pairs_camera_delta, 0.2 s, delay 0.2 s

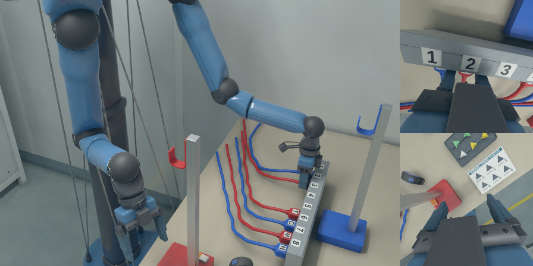R -138 290 1107, 21 93 31, -77 35 -53, 94. L 369 168 1516, 2 83 55, -40 51 -76, 46. Base. Camera 1051, 1 -83 -56

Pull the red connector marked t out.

R: position x=+0 y=+0 z=+0 | L: position x=-24 y=-9 z=-55 rotation rx=-0.1 ry=-0.2 rz=+0.4 | base forward=+0 left=+0 turn_left=+0.0
